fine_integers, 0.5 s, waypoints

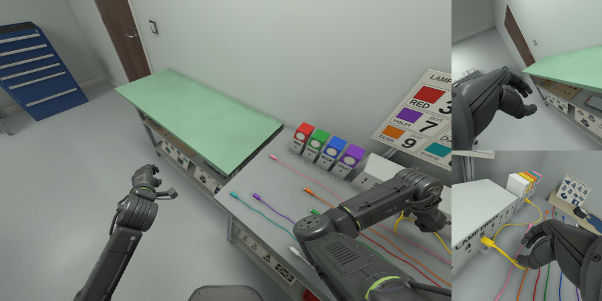R 343 -599 956, 19 -18 -96, -66 -75 1, 21, tips 12 22 104, 20 57 105, 5 56 105, -9 34 55, -18 33 50. L 461 233 1015, 52 -2 -85, -76 -48 -45, 21, tips 12 -23 104, 19 -57 106, 6 -56 105, -9 -34 56, -18 -32 50. Base. Head 0 48. Camera 132 -1 1513, 67 0 -74, 0 -100 0
34253,-59944,95639,28218,-10702,3730,2144,1199,2239,10402,1969,5662,10486,541,5623,10500,-874,3413,5525,-1782,3263,4964,46080,23327,101462,-24014,14383,-6936,2123,1235,-2254,10415,1941,-5660,10562,581,-5613,10475,-858,-3352,5564,-1815,-3247,5030,0,0,0,16,8369

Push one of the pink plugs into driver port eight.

42284,-48013,95044,29131,-1965,3696,2149,1201,2249,10402,1969,5689,10484,565,5648,10502,-879,3421,5527,-1750,3252,4957,46058,23369,101457,-24010,14382,-6936,2146,1247,-2251,10419,1941,-5656,10563,582,-5599,10469,-864,-3350,5561,-1789,-3241,5029,5,-1,0,16,8369
